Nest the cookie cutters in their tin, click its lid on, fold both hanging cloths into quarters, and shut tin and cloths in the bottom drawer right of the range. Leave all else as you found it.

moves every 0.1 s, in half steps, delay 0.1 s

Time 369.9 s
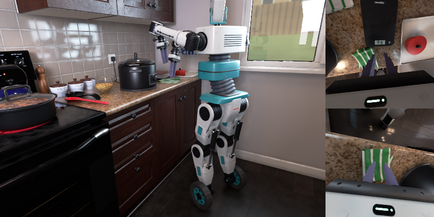C518 R515570672486597481451477416032e597516702 L505540705516599505552487585032e488475627

R486520497498498500500 L503482518512500494500
R490514498498498500500 L503486516508500494500
R494510500 L502490512506500496500
R496506500
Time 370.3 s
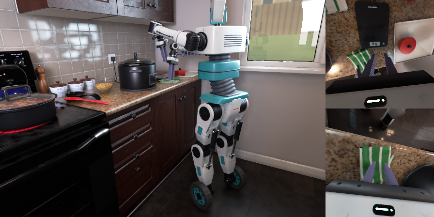C518 R513573671487597480452476416032e595517701 L505537709520597512551480583032e487476626

R498502500
hold
hold
R500502500 L500500500
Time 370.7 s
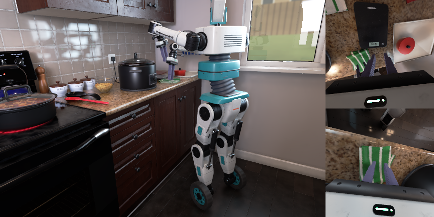C518 R513573671487597480452476416032e595517700 L505537709520597512551479583032e486476626

R500504500
R500504500
R500506500
R500506500
